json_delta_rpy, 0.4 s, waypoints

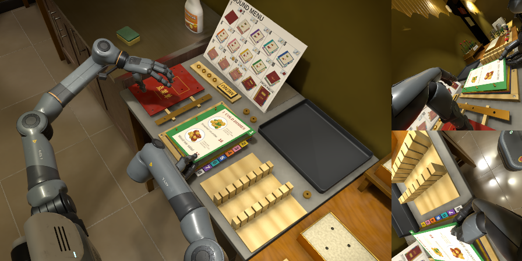R 525 230 63, 93 34 -12, -1 -31 -95, 0, tips 17 41 123, 24 54 124, 6 52 124, -13 51 120. L 535 530 145, 37 -32 -87, -65 58 -49, 96, tips 17 13 122, 29 -106 123, 6 -107 125, -18 -107 121. Base. Camera 222 -327 1042, 30 53 -79, 87 -49 -1

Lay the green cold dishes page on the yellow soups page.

{"right": {"position": {"x": -0.1, "y": -0.4, "z": -4.4}, "rotation": {"roll": -4.6, "pitch": 8.7, "yaw": -2.6}, "thumb": {"thumb_x": 6.5, "thumb_y": 35.9, "thumb_z": -21.4}, "index": {"index_x": -2.0, "index_y": -22.7, "index_z": -11.9}, "middle": {"middle_x": 0.0, "middle_y": -11.0, "middle_z": -5.6}, "ring": {"ring_x": 0.0, "ring_y": -2.0, "ring_z": 0.0}}, "left": {"position": {"x": -0.1, "y": -0.4, "z": 0.3}, "thumb": {"thumb_x": -0.1, "thumb_y": 0.0, "thumb_z": 0.0}}, "base": {"forward": 0.0, "left": 0.1, "turn_left": 0.0}}
